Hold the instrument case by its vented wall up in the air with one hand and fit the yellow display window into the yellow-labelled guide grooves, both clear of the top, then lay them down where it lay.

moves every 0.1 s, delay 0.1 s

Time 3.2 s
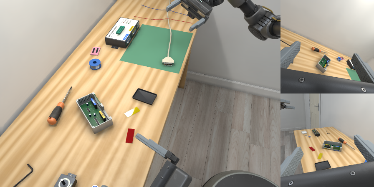C548 R531618452429507430432471567110e632646485 L487612309424508564556459572110e549642211

hold
R500502500 L500502500
R500508500e500508500 L500508500e500508500
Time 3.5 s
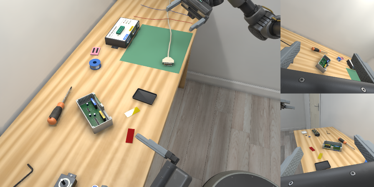C548 R531618452429507430432471567110e632646485 L487612308424508564556459572110e549642211

R500517500e500517500 L500517500e500517500
R500525500e500524500 L500525500e501525500
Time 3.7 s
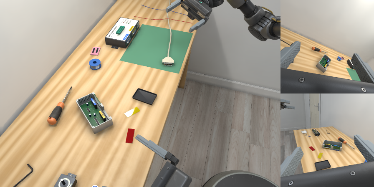C548 R531621452429507430431471567110e632649485 L487615308424508564556459572110e550645211

R500529500e502526499 L500529500e504531501
R500526500e501525499 L500526500e503528501
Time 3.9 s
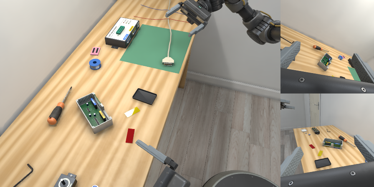C548 R531627452429507430431471567110e632655485 L487621308424508564556459572110e550651211

R500524500e500523499 L500524500e502525501
R500520500e499520500 L500519500e499520500
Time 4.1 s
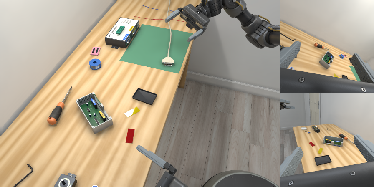C548 R531631452429507430432471567110e632659484 L487626308424508564556459572110e551656211

R500521500e500521500 L500521500e499520500
R500521500e500521501 L500521500e499521499
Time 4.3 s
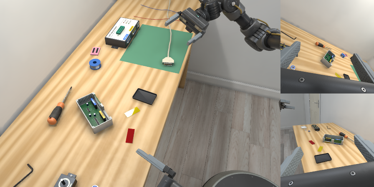C548 R531636452429507430431471567110e632663484 L487630309424508564556459572110e551660211

R500521500e500522501 L500522500e499521499
R500517500e499520501 L500517500e496517499
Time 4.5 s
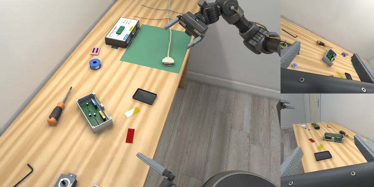C548 R531640452429507430431471567110e632668484 L487634309424508564556459572110e550664211

R500511500e498515501 L500511500e496510499
hold
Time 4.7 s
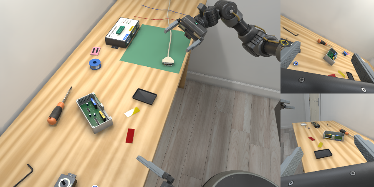C548 R531643452429507430431471567110e632671485 L487637309424508564556459572110e549667211

hold
hold
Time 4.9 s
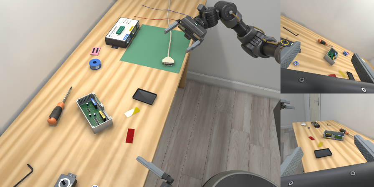C548 R531643452429507430432471567110e631671485 L487637309424508564556459572110e549666211

hold
hold
R495504493501501497460 L497500509497502505460
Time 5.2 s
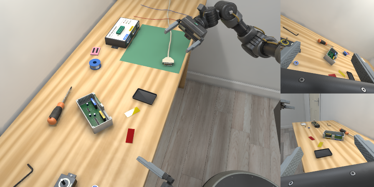C548 R531643452429507430432471567110e632671485 L487637309424508564556459572110e549667211

R488507484503502494460 L495500518493504509460
R478512472504504489460 L492501525490506513460
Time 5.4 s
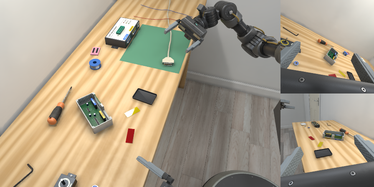C548 R529644449428511431431473567093e630671485 L486637312425506566560465572107e548670215

R471517465506505486460 L491501527489507514460
R469519459507506484462 L492502527489507514460
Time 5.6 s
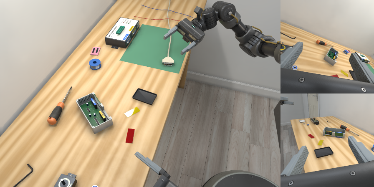C548 R525646444428517433431476568071e624669485 L485637316427505568565474571086e545674220

R468519457507507483500e447490495 L492501527490507514460
R467520456507507482500e442484493 L492501528490507515460
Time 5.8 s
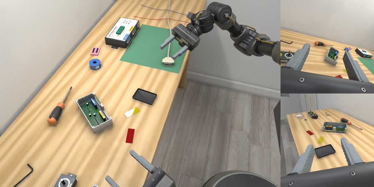C548 R519650436428528437431480570042e614667484 L483637321430504571570486570058e543677226

R466520456507507482500e442473494 L492501528489507515470
R467519457508507482500e443463494 L492501527489507515500
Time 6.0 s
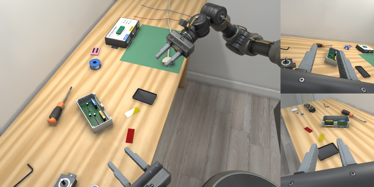C548 R512654427429540442432485572040e603663483 L481638327433502574574498567029e541679231

R468519457508507482500e441460489 L493501527489507515500
R468520458507507482500e440457482 L493501527490507514500
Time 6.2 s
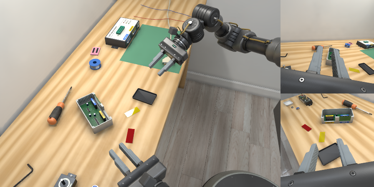C548 R504659416433554449435490575040e591655481 L479638334438501578578514562020e539680236

R469521458507507482500e441454476 L492502527489506514500
R474527464508507482500e448458473 L492502527489507514500
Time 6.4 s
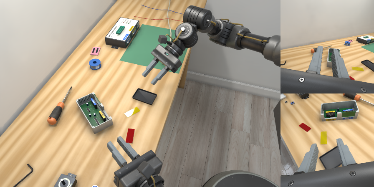C548 R499662410437561453437494577040e579647476 L478638338440501580578523558020e536680240

R481533473508507483500e458462474 L493502527489507514500
R490535486506506485500e473474481 L494501523491506513500
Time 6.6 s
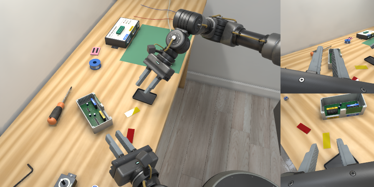C548 R494669402444573461440497580040e570639471 L476639344445502583578538550020e534679244

R497531496504504489500e485485488 L495501520493505510500
R501520500502502494500e494493495 L497500512496503506500
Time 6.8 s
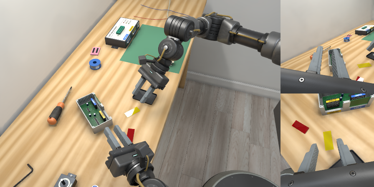C548 R493676401449579465443500582040e567636468 L475639349448502585576546546020e532679247

R502508500501501498500
R501501500
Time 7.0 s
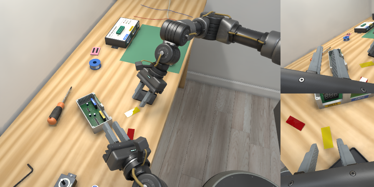C548 R493678401451580466443500582040e567635468 L475639350449502586576548544020e531678248

hold
hold
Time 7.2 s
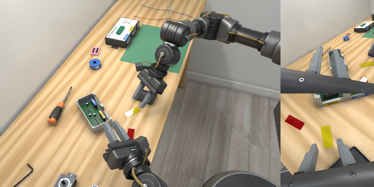C548 R493678401450580466444500583040e567635468 L475639350449502586576548544020e531678247

R498507498500500500495
R495514495
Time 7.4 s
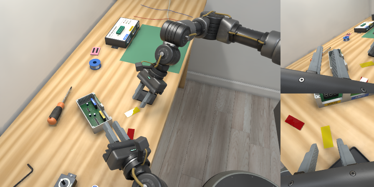C548 R493678401450580466444500583040e567635468 L475639350449502586576548544020e531678247

R495518494
R496515496
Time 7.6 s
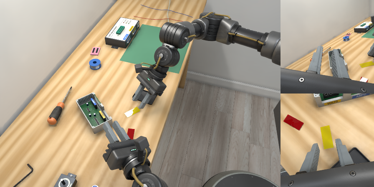C548 R492681400451580466444500583035e566638467 L475639350449502586576548544020e531678247

R498512499
R500509500
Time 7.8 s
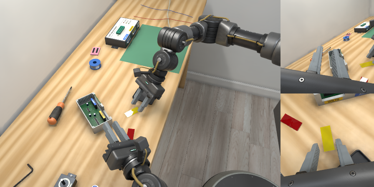C548 R491684399451580466444500583035e566639466 L475639350449502586576548544020e531678247

hold
R500502500
